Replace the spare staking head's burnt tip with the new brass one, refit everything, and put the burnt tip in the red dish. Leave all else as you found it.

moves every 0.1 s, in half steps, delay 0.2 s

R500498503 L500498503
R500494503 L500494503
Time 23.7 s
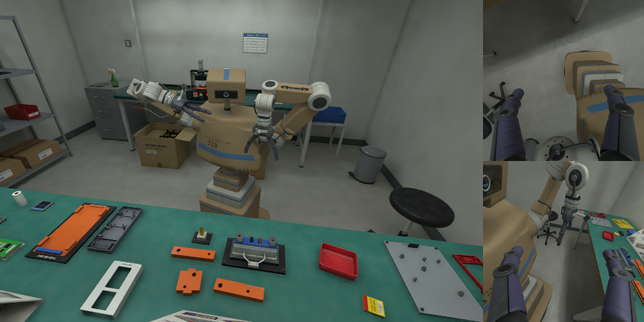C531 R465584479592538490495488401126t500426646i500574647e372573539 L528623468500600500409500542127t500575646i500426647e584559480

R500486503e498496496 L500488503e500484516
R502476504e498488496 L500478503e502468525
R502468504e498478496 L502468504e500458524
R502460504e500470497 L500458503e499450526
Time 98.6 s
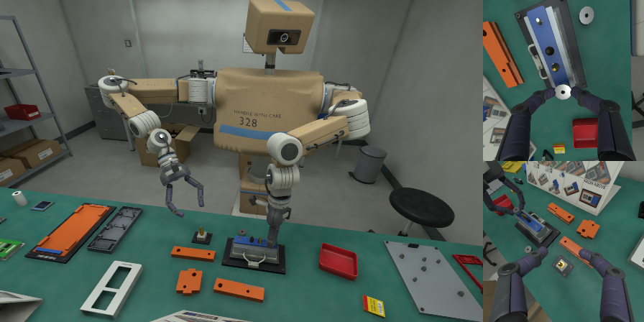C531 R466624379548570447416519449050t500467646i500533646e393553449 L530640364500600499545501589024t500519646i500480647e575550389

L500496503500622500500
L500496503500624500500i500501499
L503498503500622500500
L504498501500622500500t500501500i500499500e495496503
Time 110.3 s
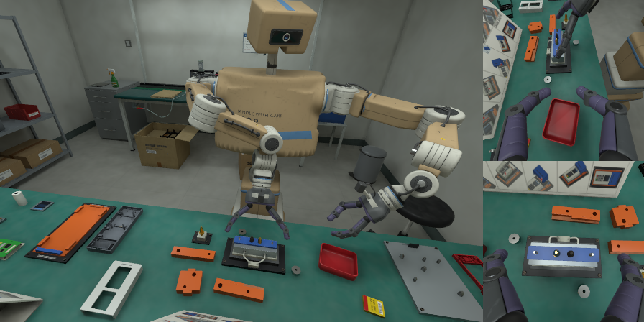C531 R518640367492582443401500514126t500407634i500592635e478555406 L573623364430571509513500599041t500529646i500472647e650558405

R499498504
hold
hold
hold
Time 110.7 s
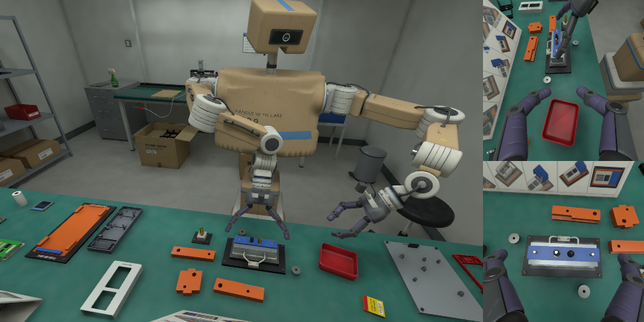C531 R518640367492582443401500513126t500407634i500592635e478556406 L573623364430570510513500599041t500529646i500472647e650559405

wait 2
R495498503 L496496502
R493498502 L493498502
hold
R497496503
hold
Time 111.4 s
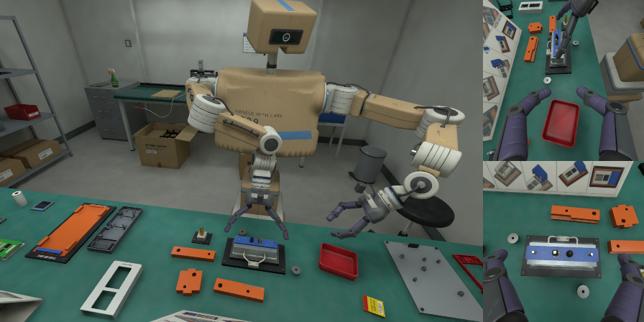C531 R517640367492582443401500513126t500407634i500592635e477556406 L572624364430571510513500599041t500529646i500472647e650559405

Rt500502502i500501499
R497506503t500513509i500490507
R497518503t500513509i500490507
R497524503t500513508i500487508
R496522502t500511505i500486507
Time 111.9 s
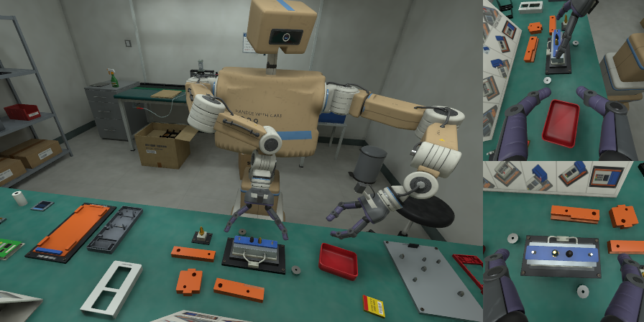C531 R517641367492582443401500513126t500415640i500588638e478557406 L572624364430571510513500599041t500529646i500472647e650559405

R497516503t500509503i500487505
R497510503t500498499i500489503
Rt500495498i500496502 L497496503
R496502502t500504502i500487505
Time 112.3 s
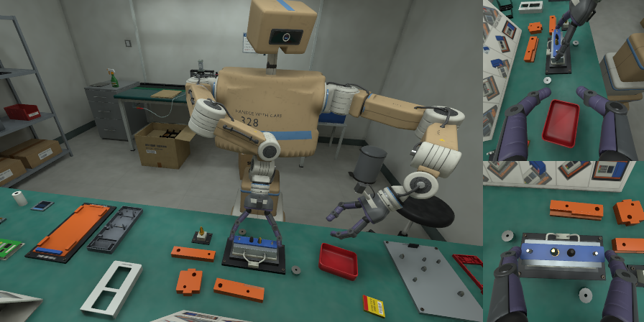C531 R517646367492582443401500513126t500424645i500574645e478560406 L573624364430571510513500599041t500529646i500472647e650559405

Rt500515505i500477506
Rt500521506i500471505
hold
Rt500524507i500469503
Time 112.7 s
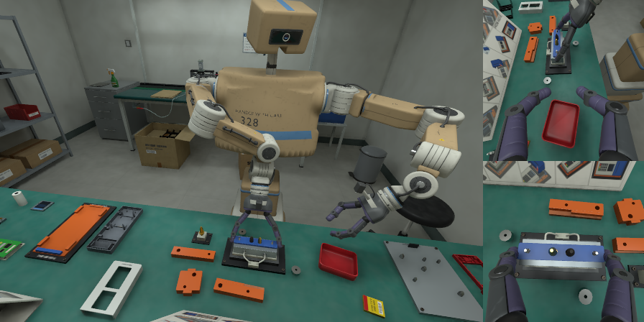C531 R517646367492582443401500513126t500423644i500570647e478560406 L572624364430570510513500599041t500529646i500472647e650559405

Rt500522507
hold
R499496504
R499492504
R497484503
R499472501e506474500
R499466501e508466499
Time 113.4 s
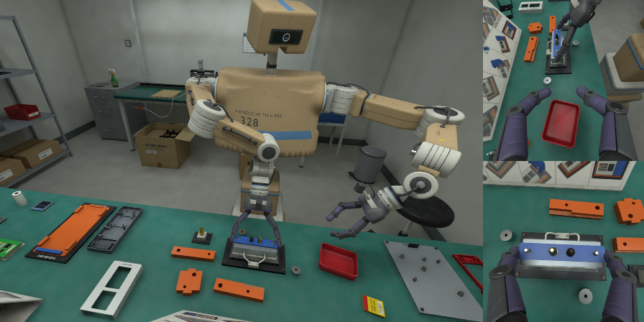C531 R517646367492582443401500513126t500423645i500571646e478559406 L572624364430571510513500599041t500529646i500472647e650559405

R497466503
R497470503
R497482503
R499490501
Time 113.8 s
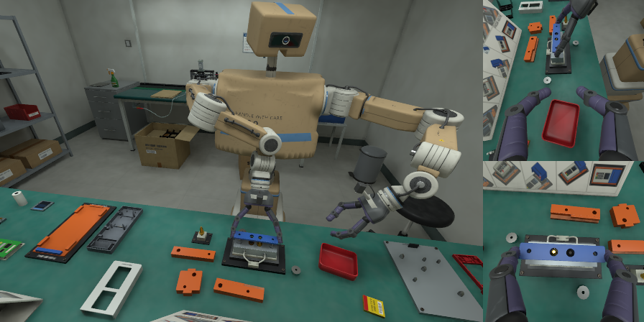C531 R517639367492582443401500513126t500423645i500571646e478553406 L573623364430571509513500599041t500529646i500472647e650560405

R499494501
hold
hold
hold
